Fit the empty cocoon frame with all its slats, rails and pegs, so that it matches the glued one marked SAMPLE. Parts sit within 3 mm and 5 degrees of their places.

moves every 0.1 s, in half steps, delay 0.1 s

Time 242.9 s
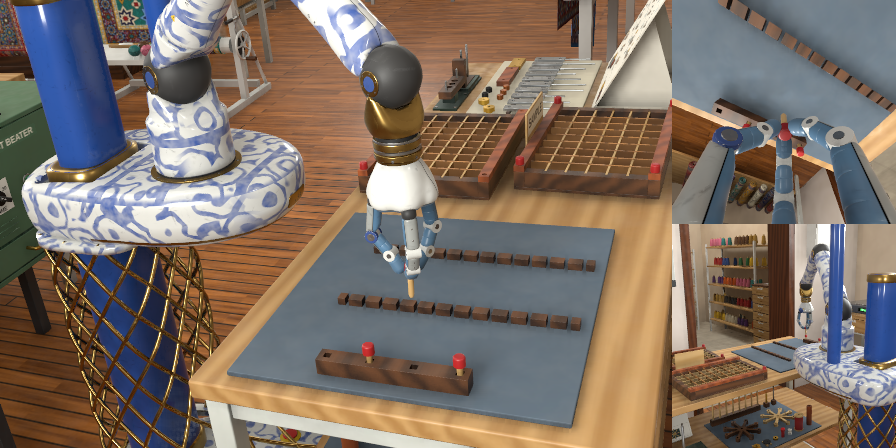C526 R507636494500600499591499459009t500488646i512507646m489506647e463529548

R514502617
R512502617
R512500617502500500500
R512500617
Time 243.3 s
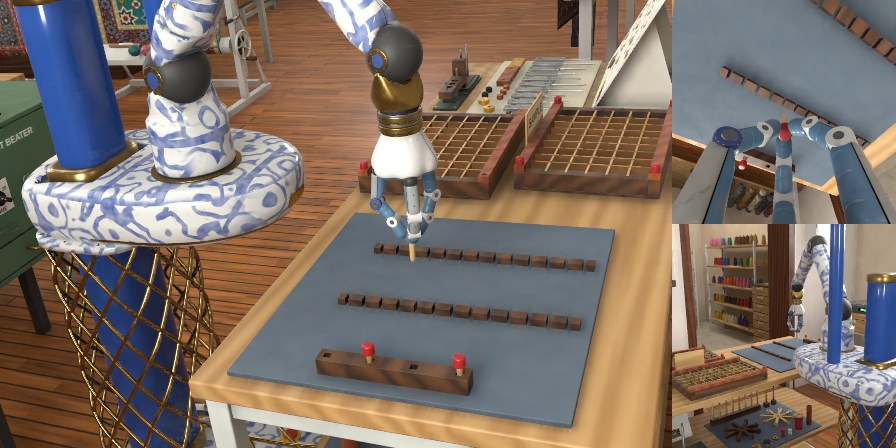C526 R510636518500600499591500459009t500488646i512507646m489506647e462520561

R512500617
R512500615t500511494i487493493m515492491
R514500617t500512493i485491491m517491489
R514500617t500511494i487492493m515492491
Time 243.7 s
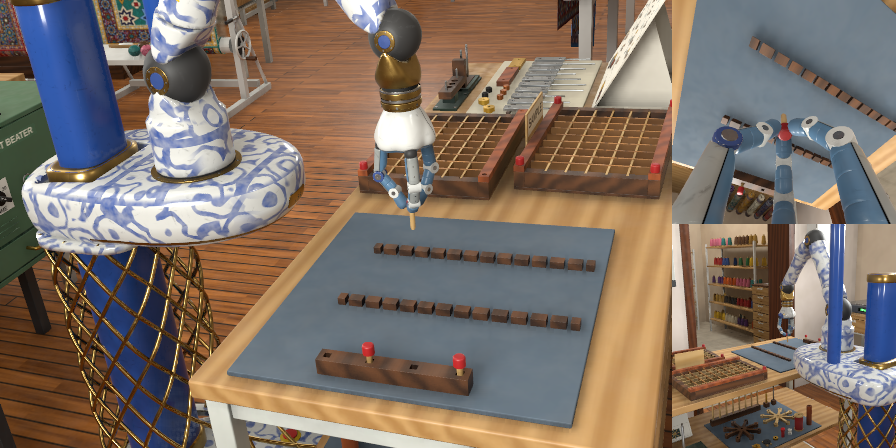C526 R512636543500600499591499459009t500488646i512507646m489506647e461515572

R512500617
R512500617t500513493i485491491m517490489
R512500617t500514493i483490490m518489488
R512500617t500511494i487492492m515491491
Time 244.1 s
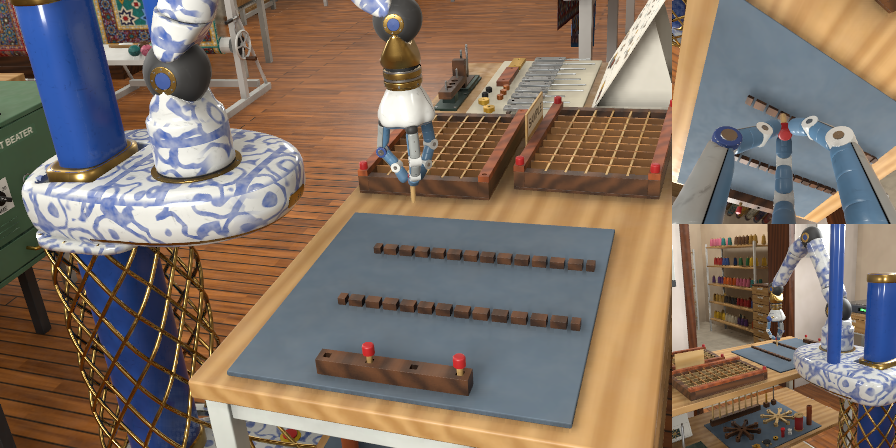C526 R515636571500600499591500459009t500488646i512507646m489506647e460513585

R512500617
R512498615t500512494i486492492m516491490
R514500617502500498500t500514493i484491491m518490489
R512500617t500515492i482490489m519489487
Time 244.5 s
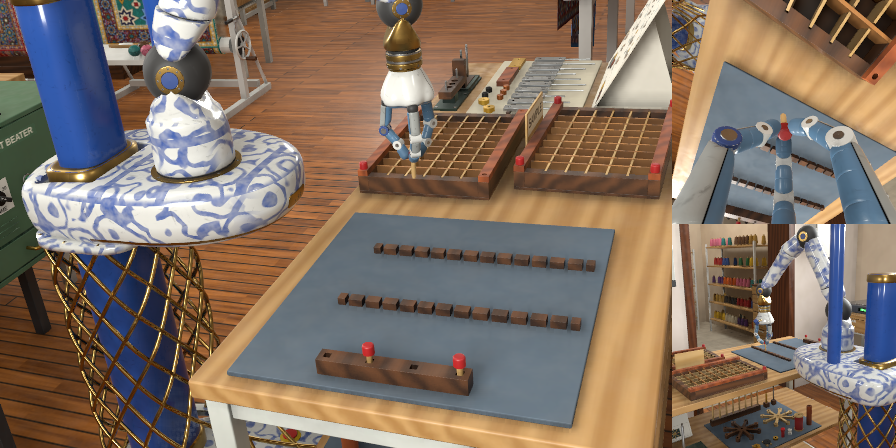C526 R518636595500600499591500459010t500488646i512507646m489506647e462513594

R512500617t500513493i484491491m518490489
R512498617t500515492i482490489m519489487
R514498617i481489488m520488486
R512498617
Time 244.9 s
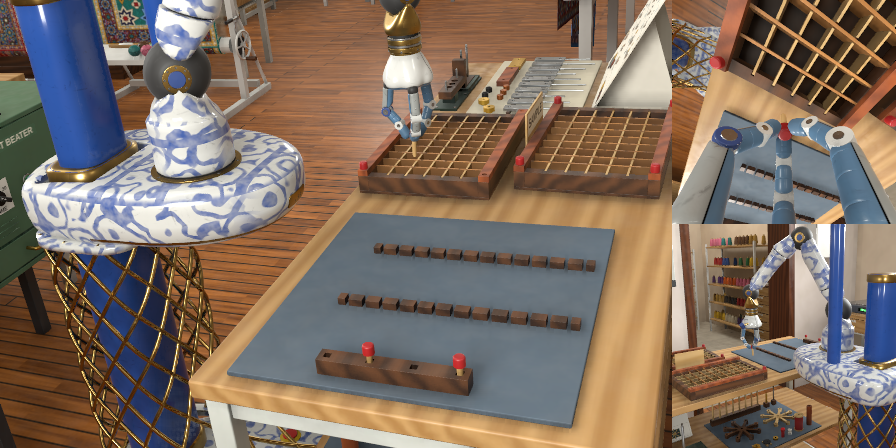C526 R520636617500600498591499459009t500488646i512507646m489506647e464515601

R512500617
R512500617
R512498617504498500500
R512498617t500513493i485491491m518491489
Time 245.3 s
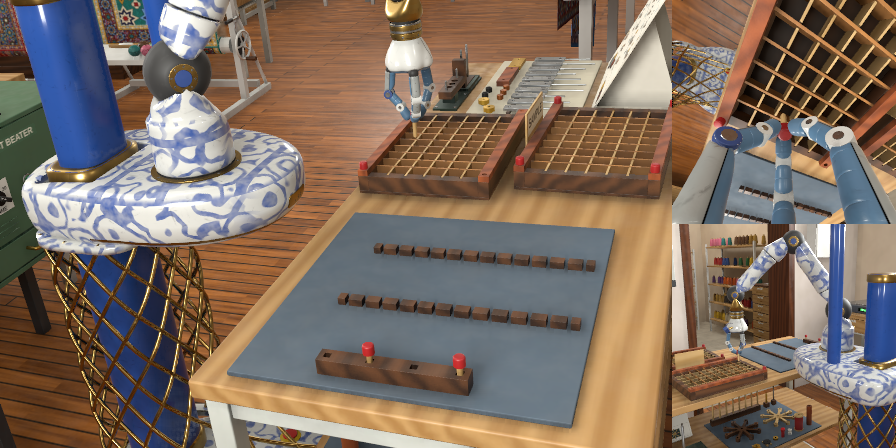C526 R523636642500600498591500459009t500488646i512507646m489506646e469519612

R512498615t500512494i486492492m516492490
R512500615t500513493i484491491m518491489
R512500617t500515492i482489489m520489487
R512500617i481489488m520489486
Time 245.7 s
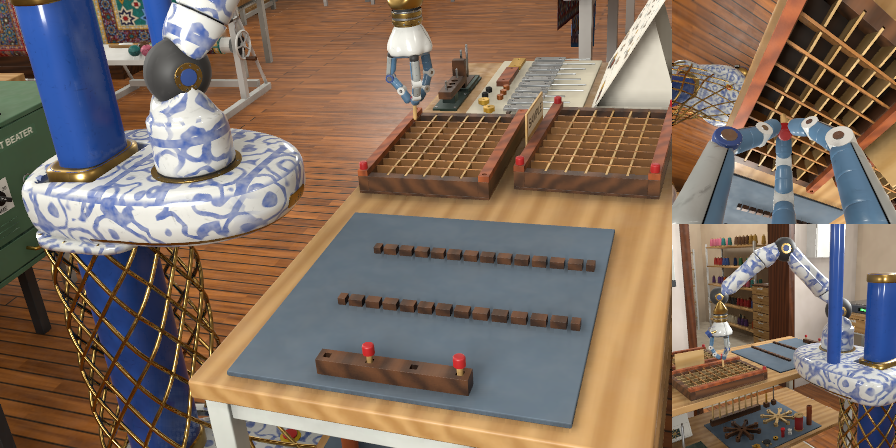C526 R525636666499600499592500460009t500488646i512507646m489506647e473527624

R512500617
R512502615
R511508605502502498500
R510514591
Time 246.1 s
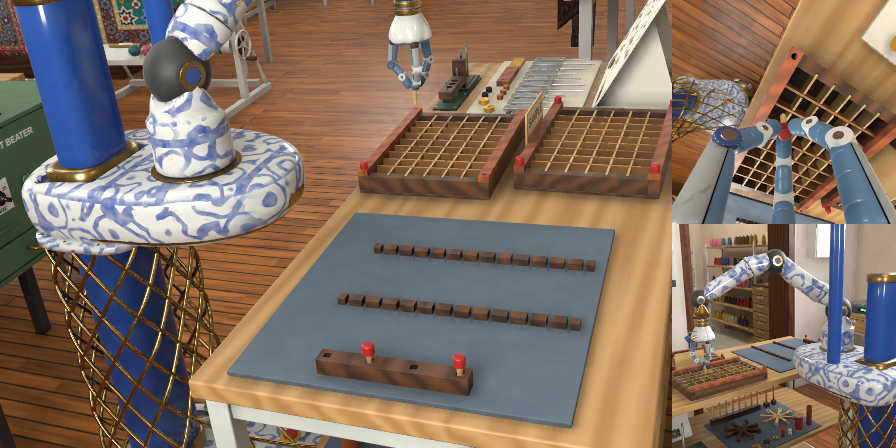C526 R528636694499600499592500460009t500488646i512507646m490506646e477544641

R508526568
R506534544
R504526520
hold
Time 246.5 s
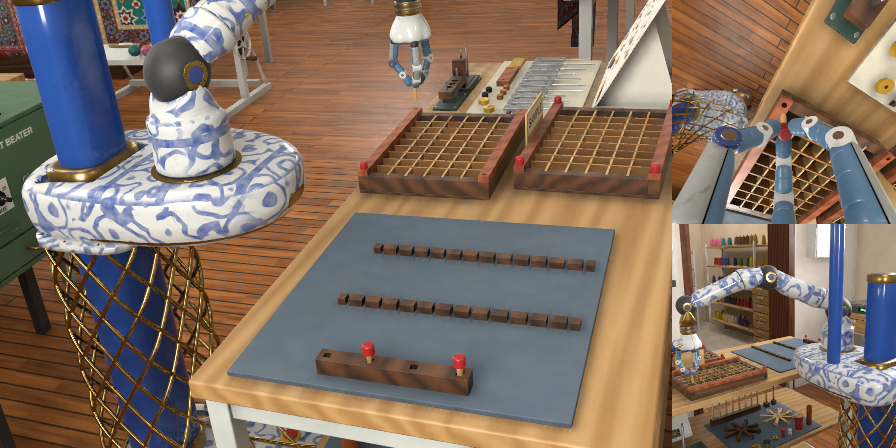C526 R529641706500600499591500459009t500488646i512507646m490506646e478554647

Rt500511495i487492493m514492492
hold
hold
R500504498504500498500i487492492m515492491
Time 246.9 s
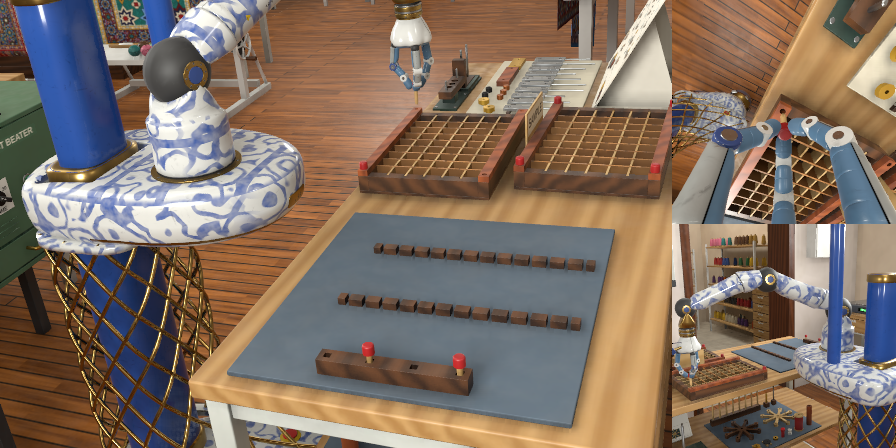C526 R530642707500600500591500459010t500487646i512507646m489506647e478555648

R498506496506500497500
R498508496508500495500
R498508496508500495500
R498510496
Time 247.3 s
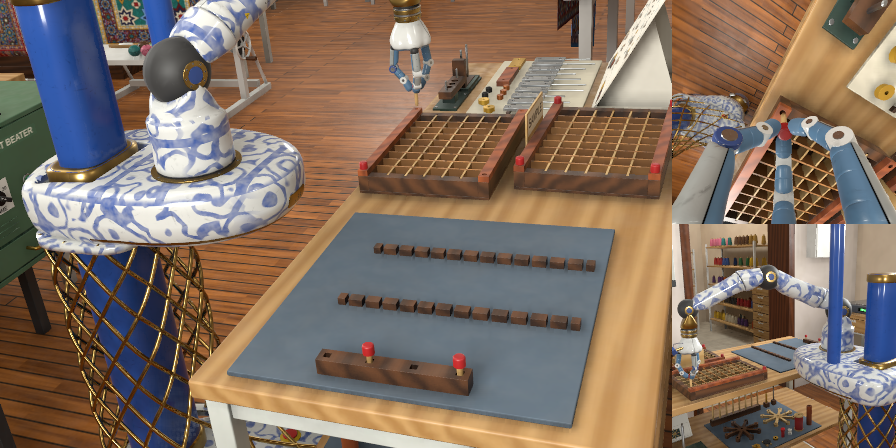C526 R529644706502600503591499459010t500488646i512507646m489506647e478552646

R498510498
R500512500
R500512500
R500512500
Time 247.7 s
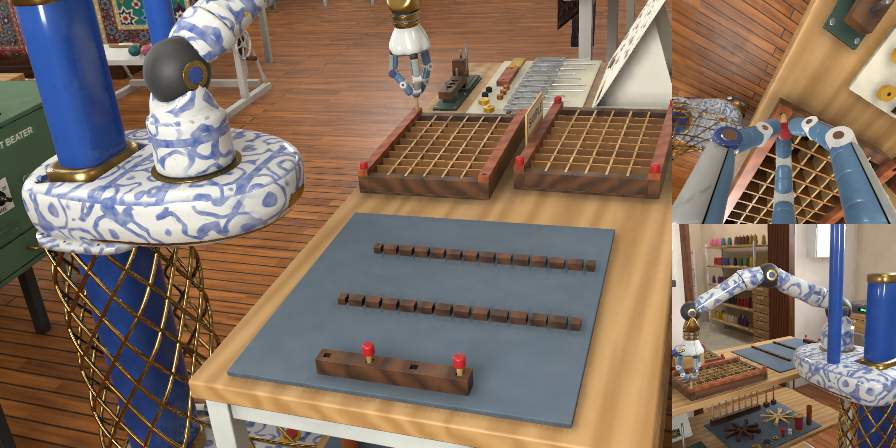C526 R529646706503600505591499459010t500487646i512507646m489506647e478551646

R500512498
R502512500
R502512500
R500508500
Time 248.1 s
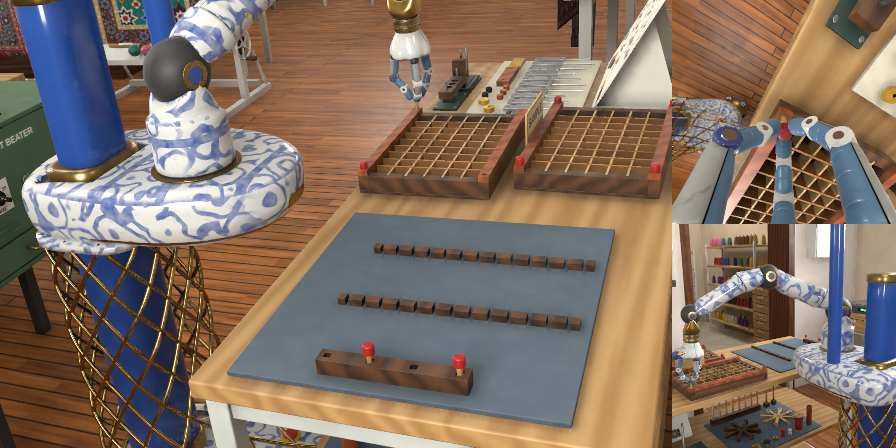C526 R529649706503600505591499459010t500487646i512507646m489506647e478553646

hold
hold
R500508500
R500518500
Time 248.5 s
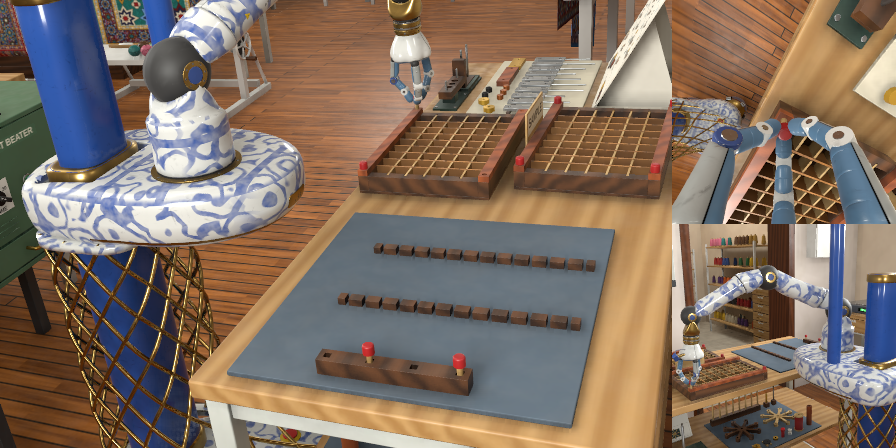C526 R529650706503600505591499459010t500487646i512507646m489506647e478553646

R500522500
R500520500
R500514498
hold
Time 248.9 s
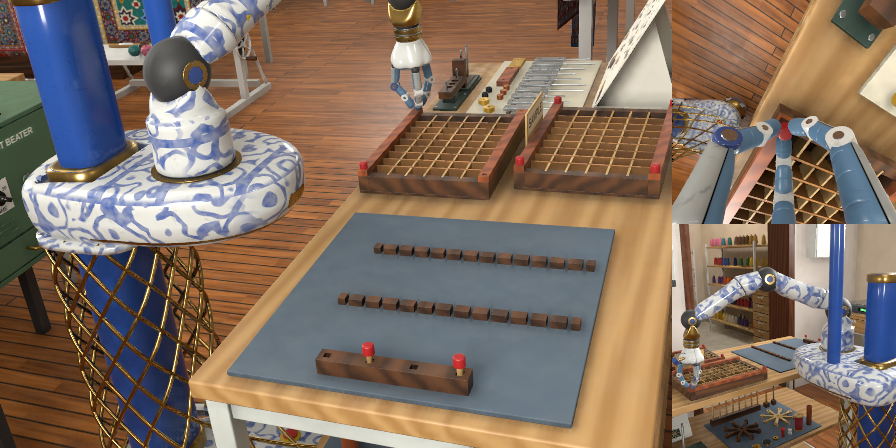C526 R529654706503600505591499459010t500487647i512507646m489506646e479555647

R500506500t500513493i485491491m516492491
Rt500515491i483490489m517491489
Rt500512494i486492492m514492492
Rt500504499i495497498m505497498
Rt500499500i501500500m499500500
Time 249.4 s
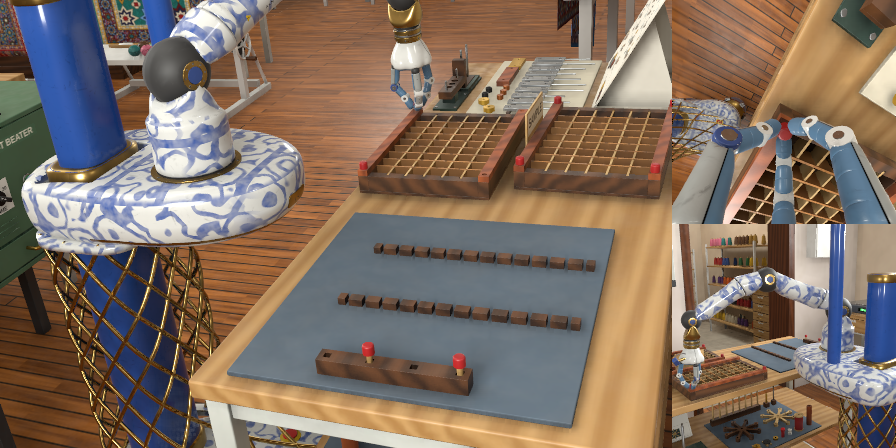C526 R529654706503600505591499459009t500488646i513506646m490506646e479555647

Rt500499500i501501500m499501500
Rt500498499i501501499m498501500
Rt500498500i501501500m497502501
Rt500494500i505503500m493504501
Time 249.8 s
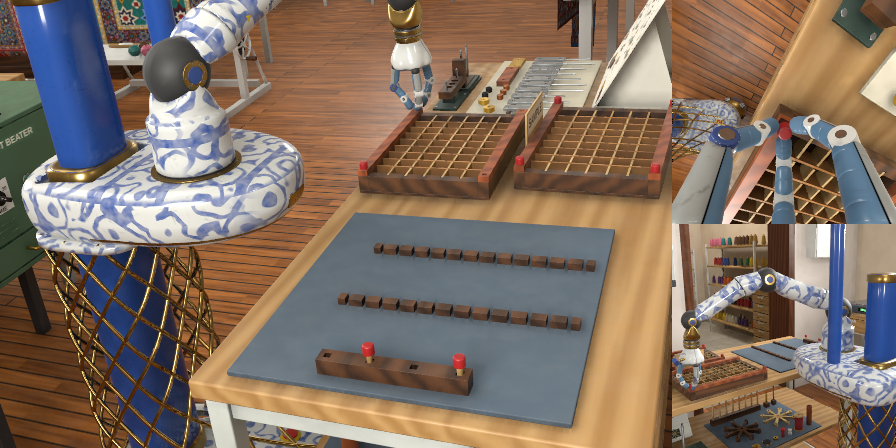C526 R529654706503600505591499459013t500485647i515507646m489506645e479555647

Rt500493500i506504500m490506502
Rt500495500i504503500m488507502
Ri501501500m488507503
Rm489507503
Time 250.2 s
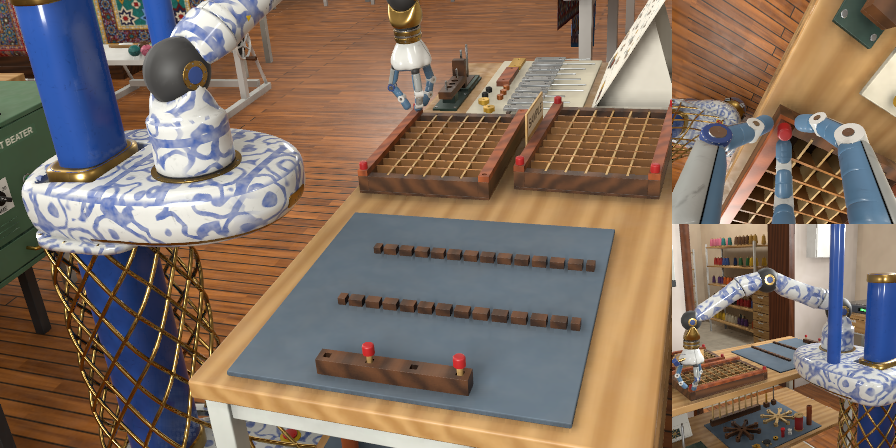C526 R529654706503600505591499459026t500478647i520511646m484509644e479555647

Ri499500500m490506503
Rm491506504
hold
Rm492505504
R500500496m492505504
R499478486
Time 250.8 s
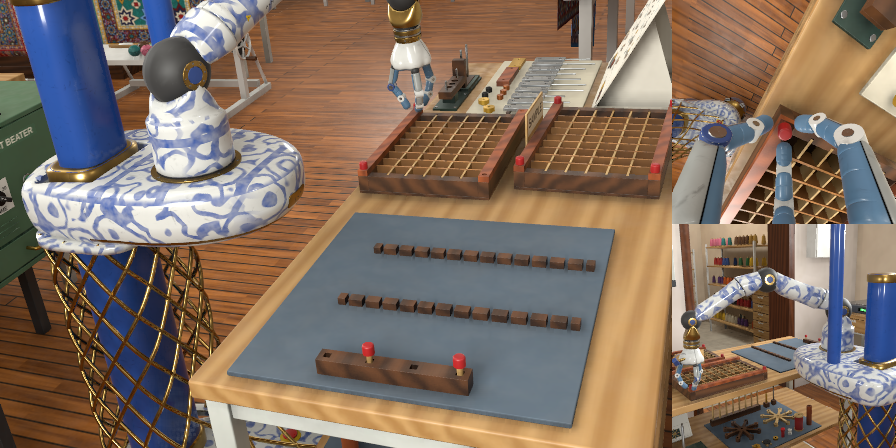C526 R529654706503600505591499459028t500478647i519511646m481511645e479555647

R499456470m493504504
R499448442m501500501
R497460416m506496498
R495476398
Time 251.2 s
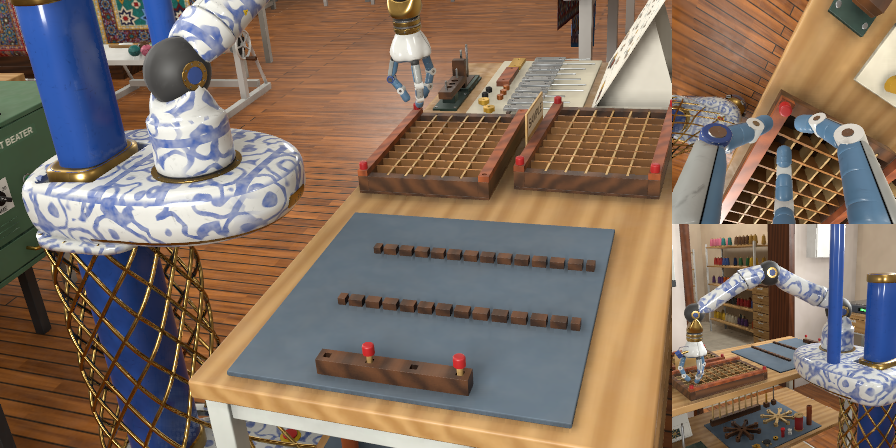C526 R529647700504600505591499459033t500478647i519511646m474515649e478547642

R494488390498498502500m505497498
R494496384
R496500384
R496500386
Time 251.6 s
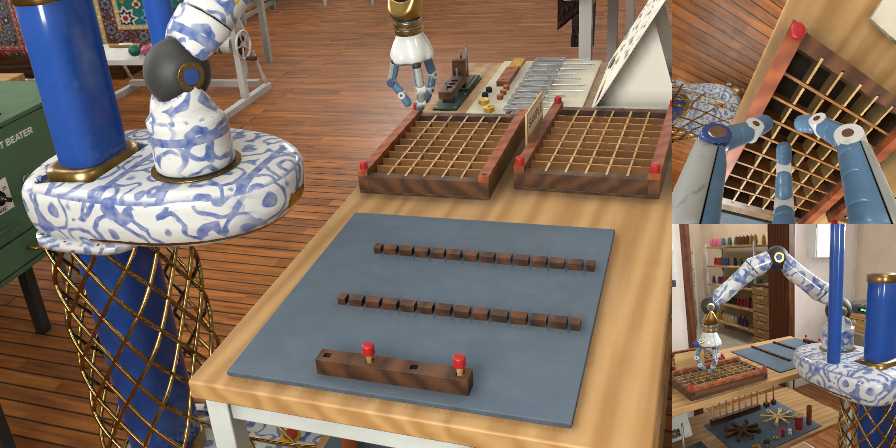C526 R528644678503600506592499460028t500478647i519511646m480511647e476533629

R494500386
R494500386496500502500
R496500386
R496500386
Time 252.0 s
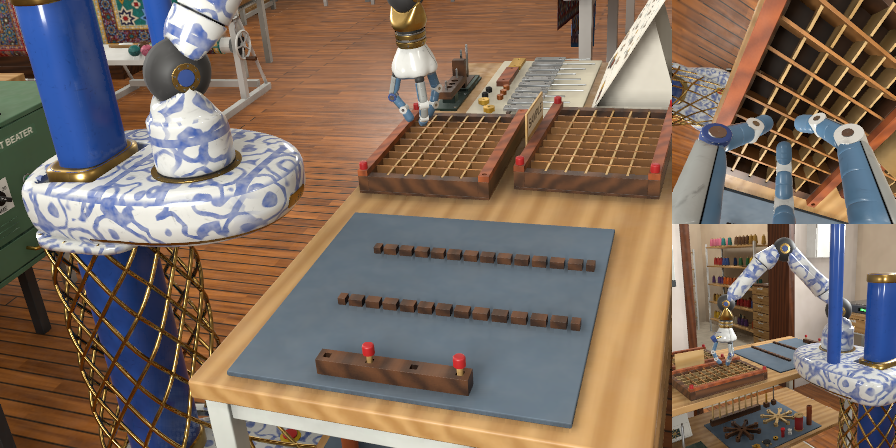C526 R527644654503600505592499460028t500478647i519511646m481511647e474525617

R494500384
R494500386
R496500386496502502500
R496500386
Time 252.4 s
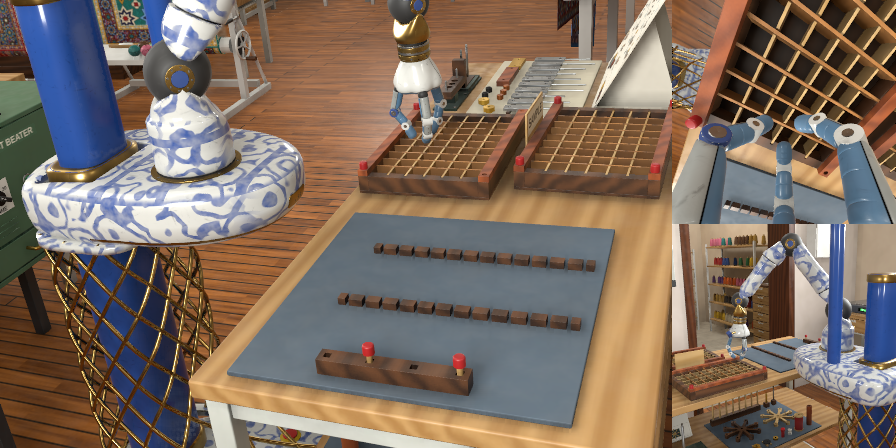C526 R526644630503600505592499460028t500478647i519511646m481511647e472521605

R494500386
R494500386
R496500388
R494500388498500502500
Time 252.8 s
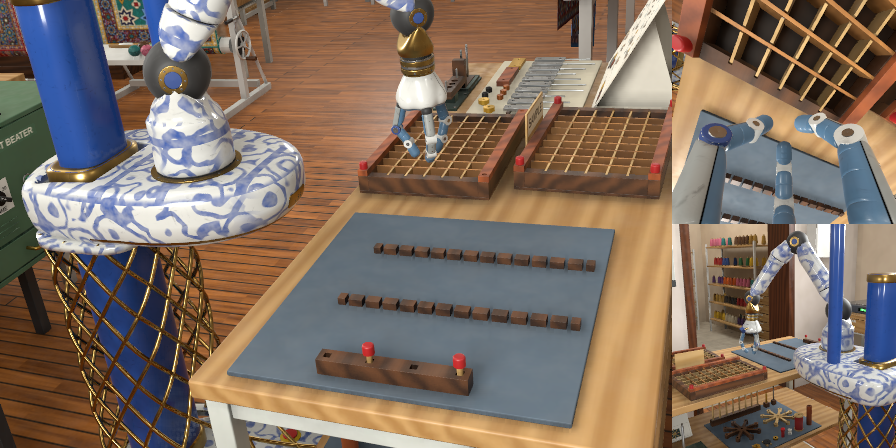C526 R525643606502600504591499459028t500478647i519511646m481511647e471518594

R494500386
R494500386
R496500386498500500500e495504446
R496500386496500500500e495506446
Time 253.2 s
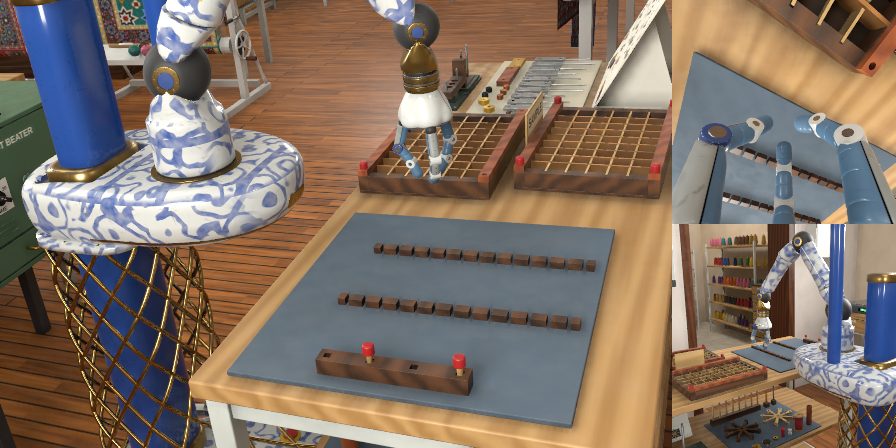C526 R524644582502600504591500459028t500478647i519511646m481511647e469518583

R494500386
R494498386
R494498386498500500500
R494500388498500502500
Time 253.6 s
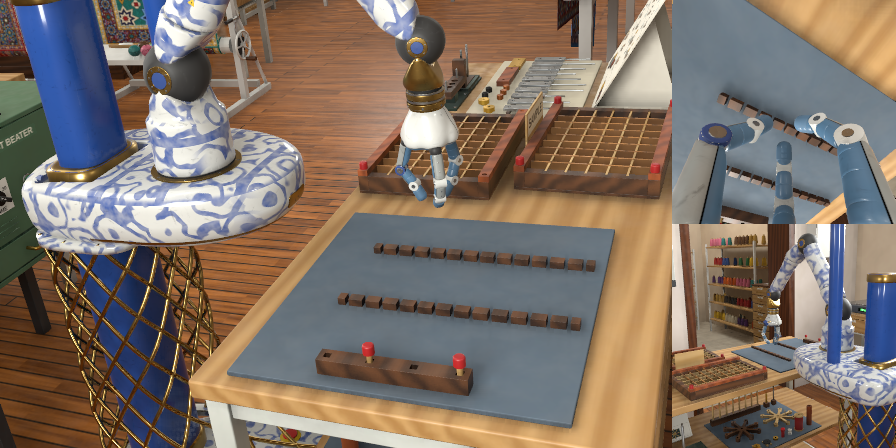C526 R523643555502600503591500459028t500478647i519511646m481511647e468521569

R494500386
R494500386498500500500
R494498388
R496498388498500500500
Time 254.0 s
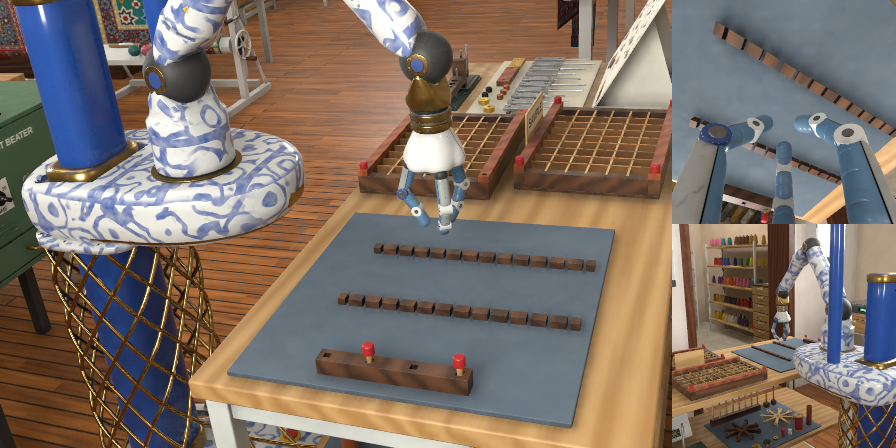C526 R521644534501600502591500460028t500478647i519511646m481511647e468524560

R494500386
R494500386496500500500
R494498386
R494498386
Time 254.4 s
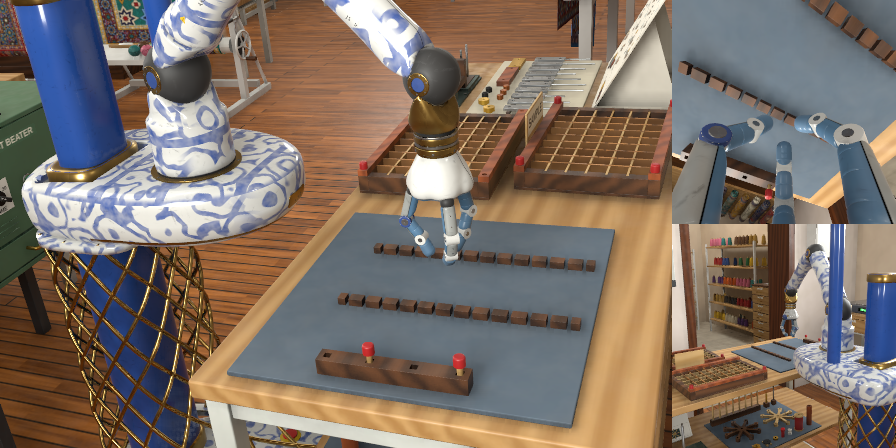C526 R520644510500600502592500460028t500478647i519511646m481511647e468531549

R494500386
R494500388498502500500
R496502390
R497506396
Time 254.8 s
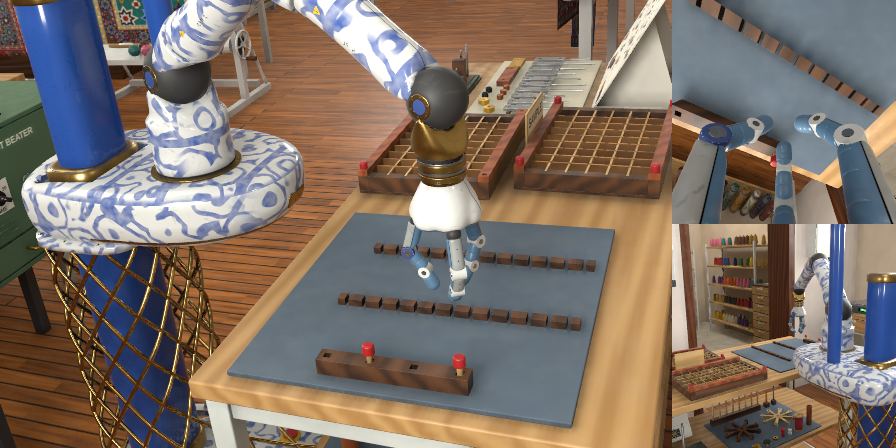C526 R519643486500600501591500460028t500478647i519511646m481511647e468542538

R496512408
R496522432496500500500
R500530456
R500522478
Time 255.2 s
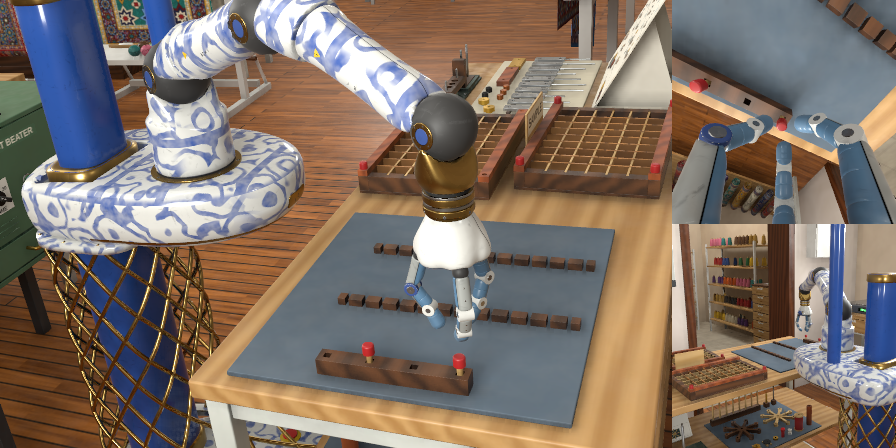C526 R518646467500600501591501459028t500478647i519511646m481511647e470559528

hold
hold
hold
R502512500
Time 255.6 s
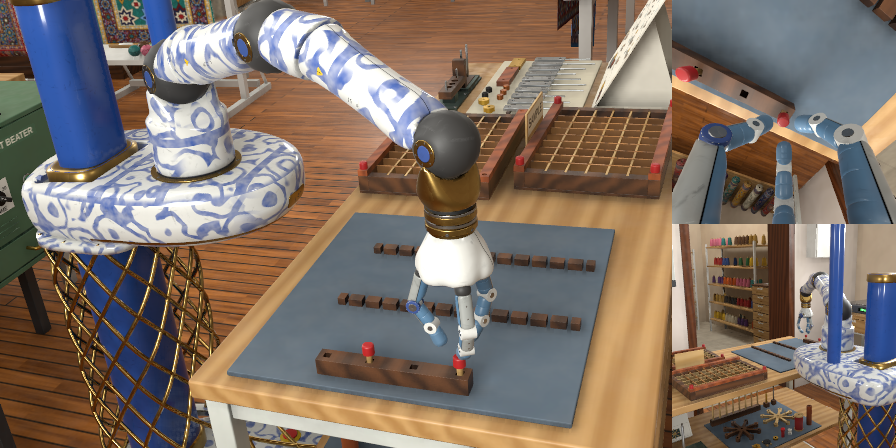C526 R518649465500600500591500459028t500478647i519511646m481511647e470563527

R502526500
R500532500
R500528500
R500516500
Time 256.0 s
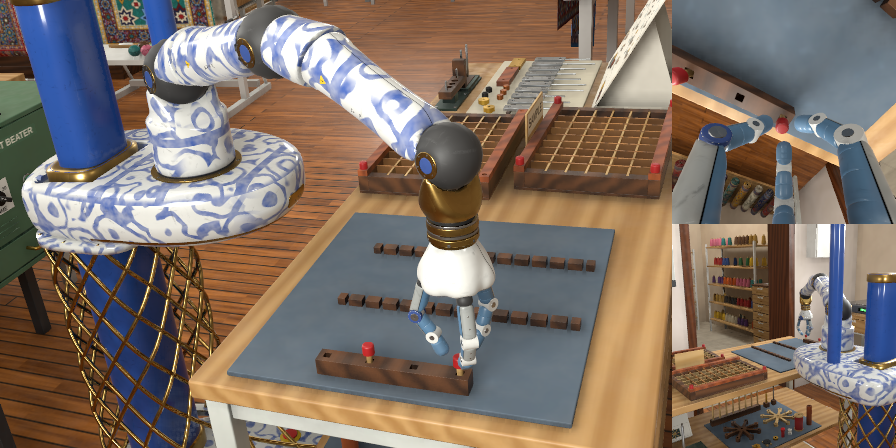C526 R518653465500600500591500459028t500478647i519511646m481511647e471566527

hold
hold
Rt500503500i498499501m503498500
Rt500505500i496498501m505497500
Rt500505500i496498500
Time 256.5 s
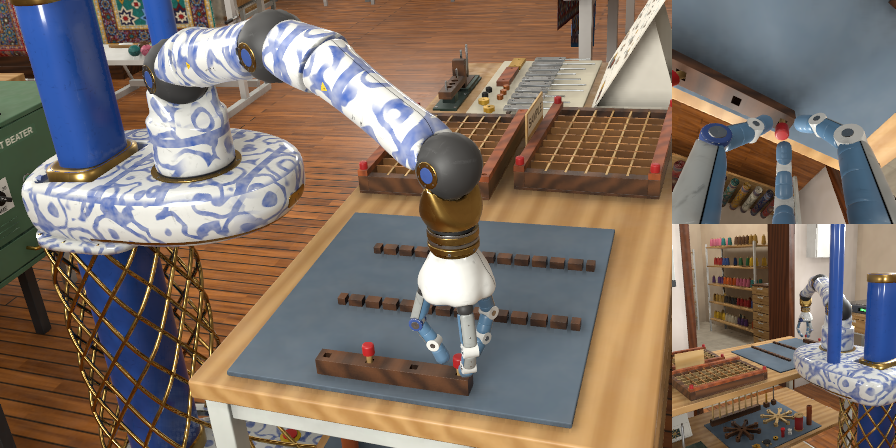C526 R518656465500600500591500459025t500479647i518510647m482510647e471567526

Rt500505500i495497500m505497500
Rt500505500i495497500m505497500
Rt500505500i495497500m505497500
Rt500505500i495497500m505497500
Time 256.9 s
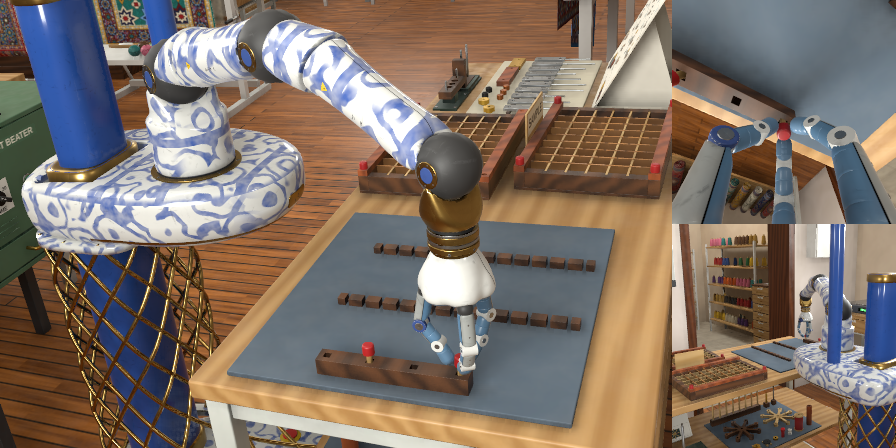C526 R518655465500600500591500459013t500486647i513508647m487507647e471567526

Rt500504498i494497497m506496497
Rt500510494i486492491m513492491
Rt500515490i480488485m520488485
Rt500516491i480488486m521489486
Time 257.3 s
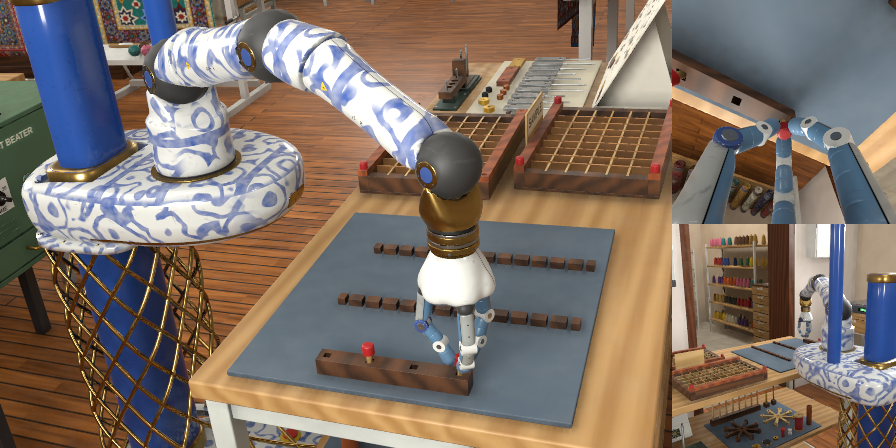C526 R518655465500600500591500459010t500487647i512507647m489506647e471567526

Ri481489487
hold
hold
R500476500
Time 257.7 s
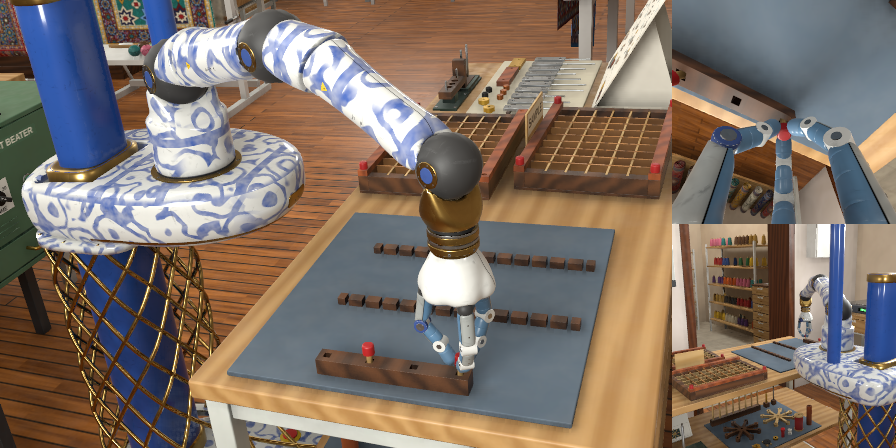C526 R518656465500600500591500459009t500487646i511506646m489506647e471567526

R500452500
R498434502
R498430502
R500436500
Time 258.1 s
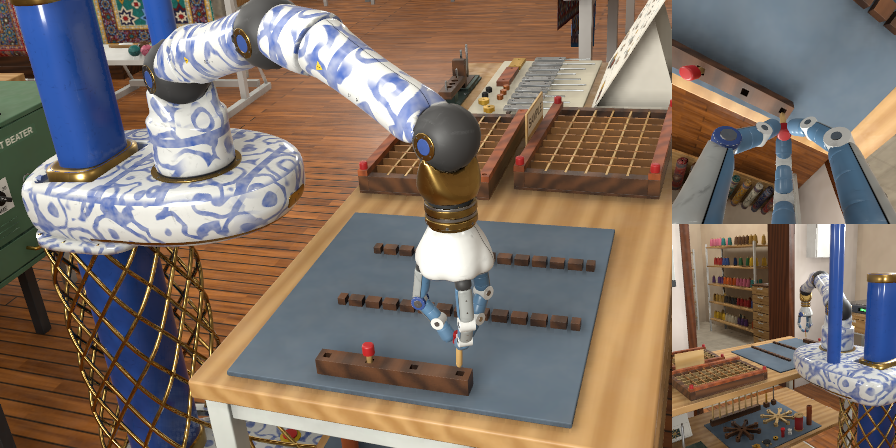C526 R518645465500600499591500459009t500487646i511506646m489506647e470562527

R500448500
R500470500
hold
hold
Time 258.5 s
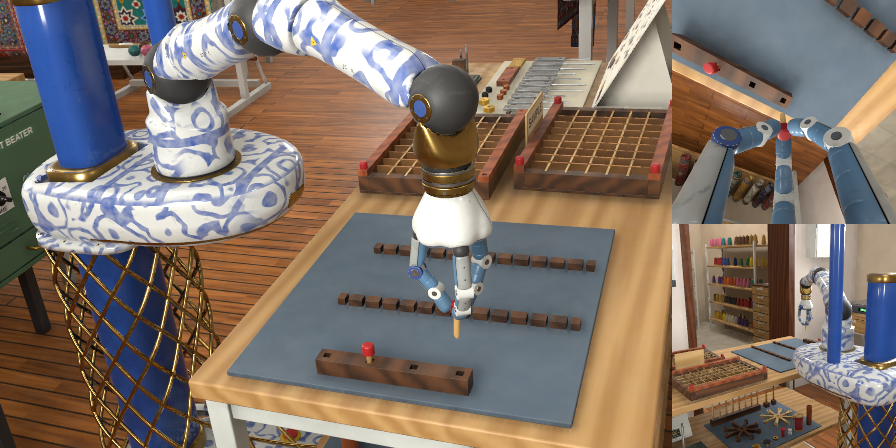C526 R518636465500600499591500460009t500487646i511506646m489506647e469558529

hold
B500501500
B501507500
B501519500
B501532501
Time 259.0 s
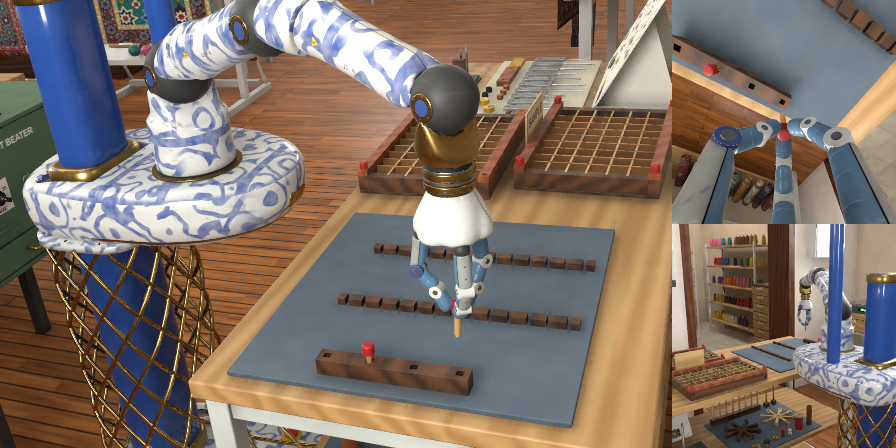C526 R520637467500600500591500459009t500487646i511506646m489506647e471558532

B501542502
B501548502
B501550502
B501549502
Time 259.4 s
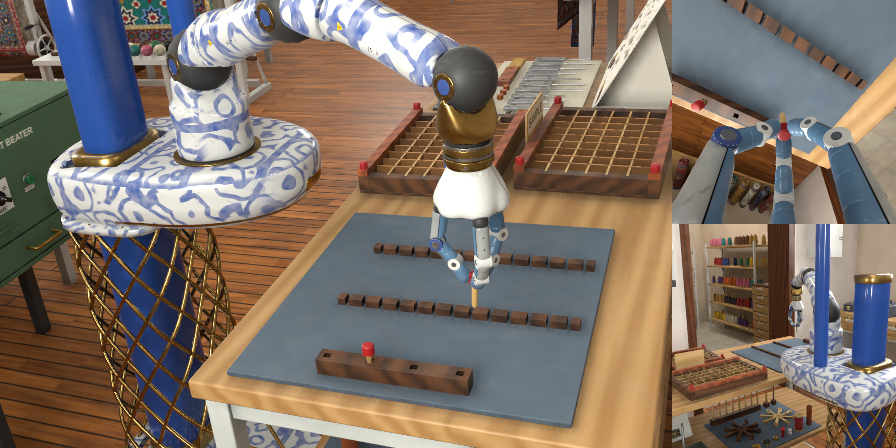C526 R528637483500600500592500460009t500487646i511506646m489506647e477558544

B501543501
B501534501
R498500498 B500521501
hold
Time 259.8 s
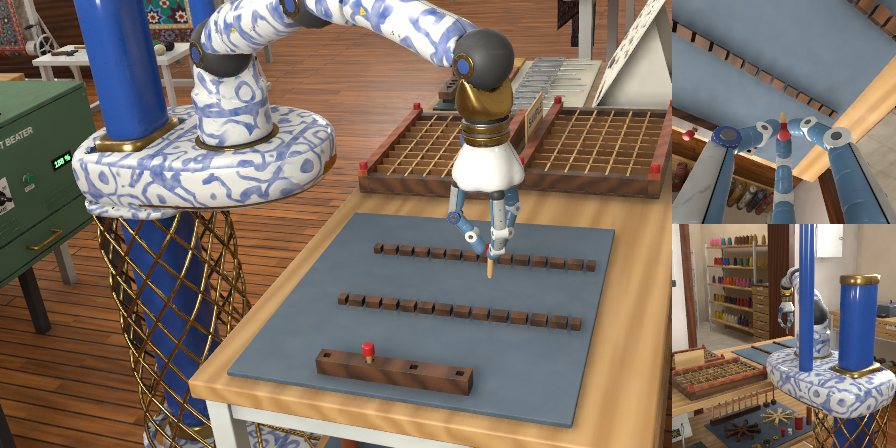C526 R535636499500600500592500460009t500487646i511506646m489506647e485558561

hold
hold
hold
hold
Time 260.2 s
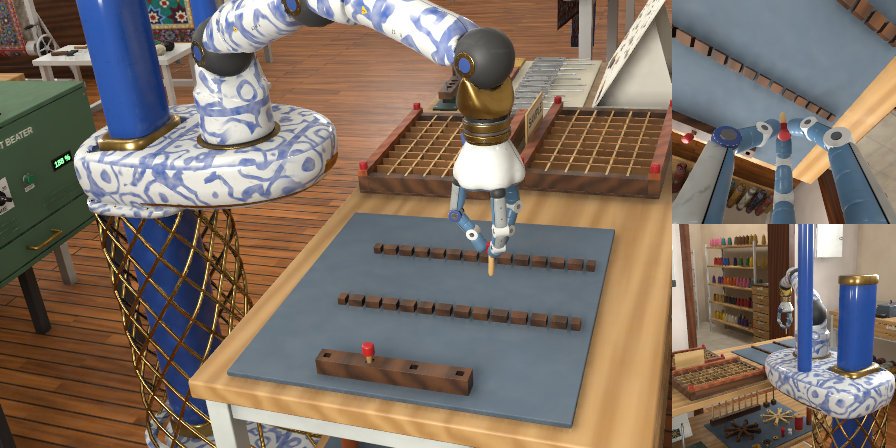C526 R535636500500600500592500460009t500487646i511506646m489506647e486558563

hold
hold
hold
R507500532
R514500565
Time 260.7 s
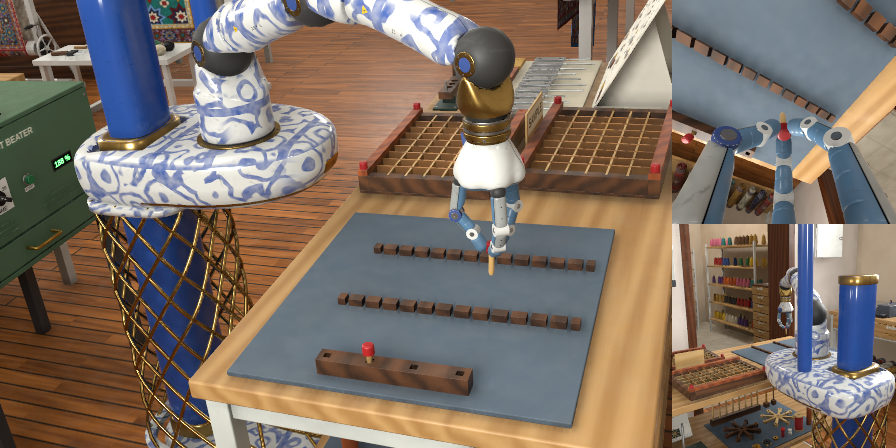C526 R535637500500600500592500460009t500487646i511506646m489506647e485556564

R520498593
R521498607
R524500612
R524500612
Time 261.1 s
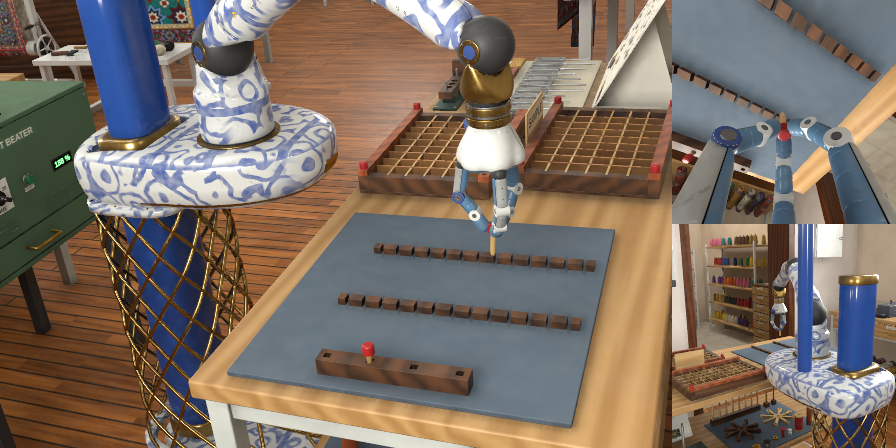C526 R539637517500600499592500460009t500487646i511506646m489506647e486544572

R524500612
R524498612
R524498614
R526500614
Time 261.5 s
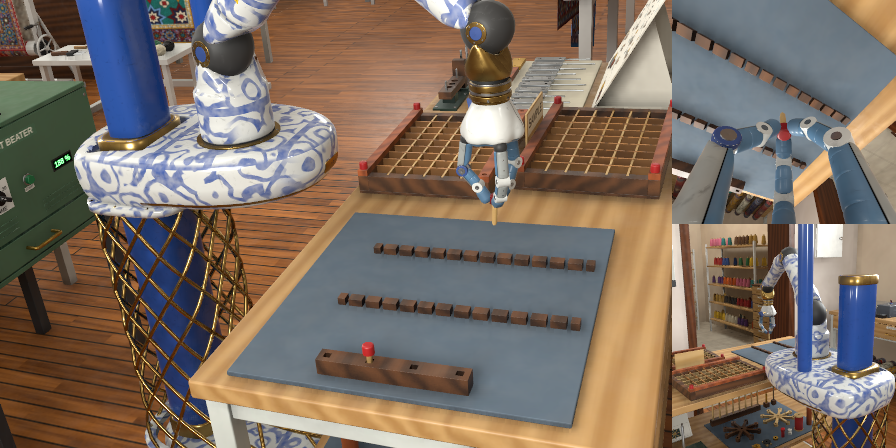C526 R544637540500600499592500460009t500487646i511506646m489506647e487533584

R526500612502500500500
R526500610
R526500610
R528500612
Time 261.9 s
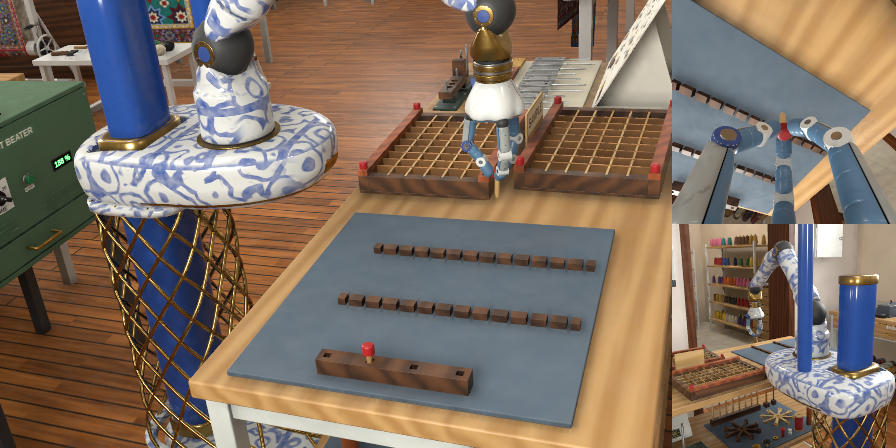C526 R550637567500600499592500460009t500487646i511506646m489506647e489526598

R528500612
R530498612
R530498610
R530500612
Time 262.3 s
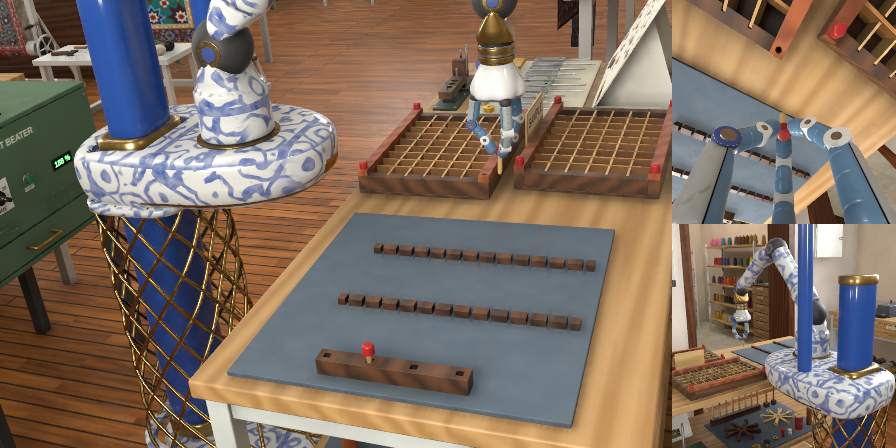C526 R555636587500600499592500460009t500487646i511506646m489506647e491525606

R530500612
R532500610502498498500
R532500610
R532500610
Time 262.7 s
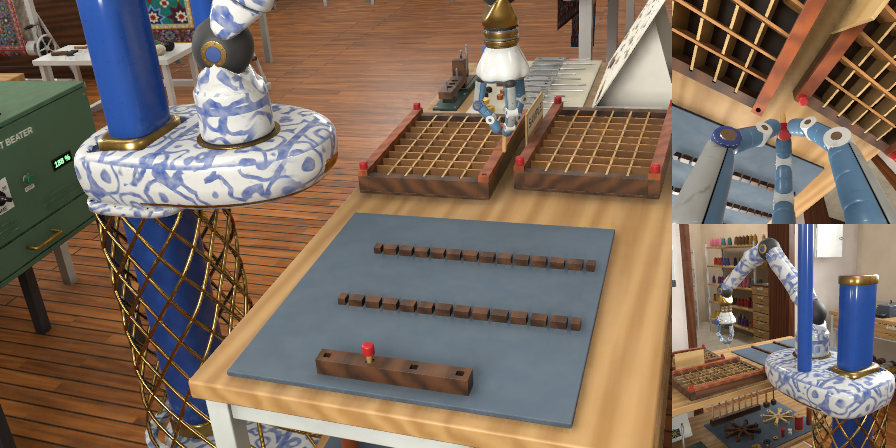C526 R561636611500600499592500460009t500487646i511506646m489506647e495526616

R532498610
R534498610
R534498610
R536500609
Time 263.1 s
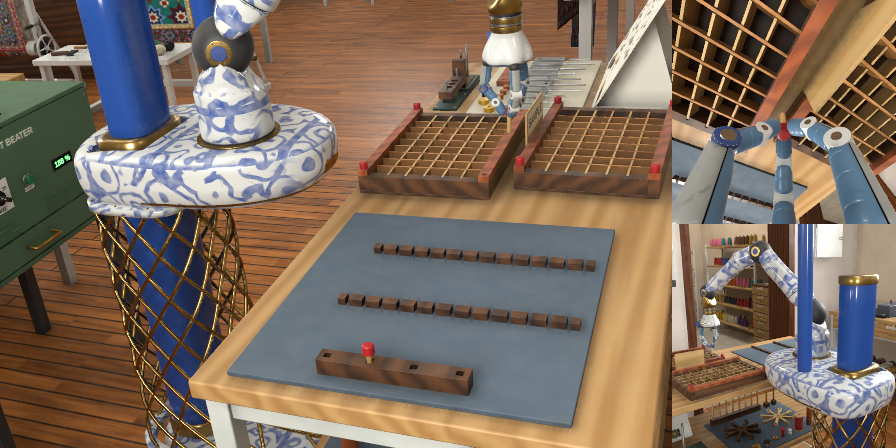C526 R568636634500600499592500461009t500487646i511506646m489506647e499529627

R534500610
R534500610
R536500609
R535504607
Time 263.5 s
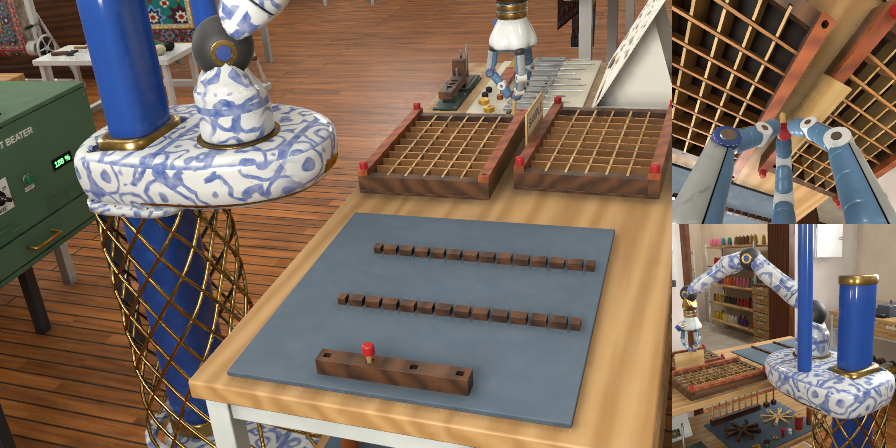C526 R576636660499600499592500461009t500487646i511506646m489506647e506539641

R531510598
R527516584
R519526561
R513534539
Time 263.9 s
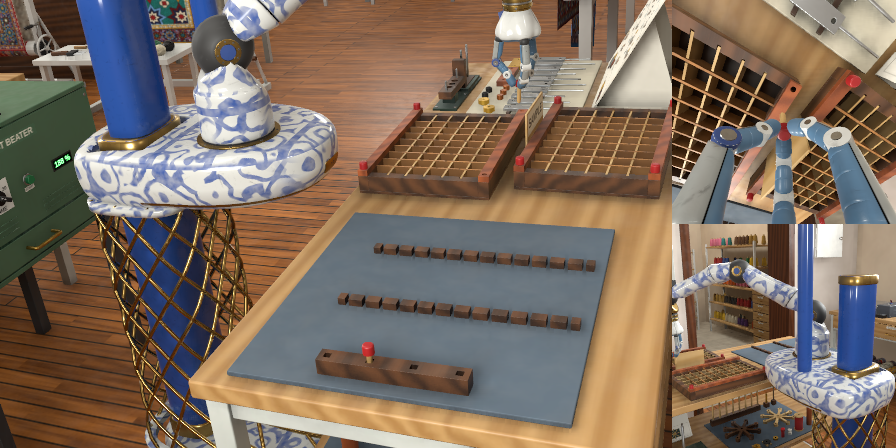C526 R583639679499600499592500461009t500487646i511506646m489506647e511552651

R508524519
hold
hold
hold
